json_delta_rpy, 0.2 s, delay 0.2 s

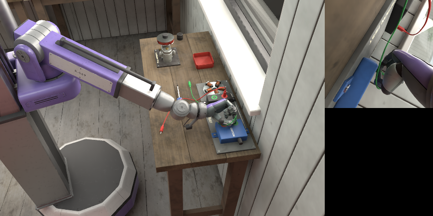R 677 -447 56, 57 -79 -24, 81 59 0, 0, tips 16 38 105, 19 56 104, 7 32 73, -8 29 66, -18 31 59. Camera 175 -1084 950, 21 66 -72, 93 -36 -6

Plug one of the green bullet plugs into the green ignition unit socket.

{"arm": {"position": {"x": -3.6, "y": 5.6, "z": 1.3}, "grip": 0.10, "thumb": {"thumb_x": 0.5, "thumb_y": -1.5, "thumb_z": 0.2}, "index": {"index_x": 0.4, "index_y": 0.1, "index_z": -0.2}, "middle": {"middle_x": 0.8, "middle_y": 0.8, "middle_z": 1.9}, "ring": {"ring_x": 0.4, "ring_y": 0.7, "ring_z": 1.8}}}
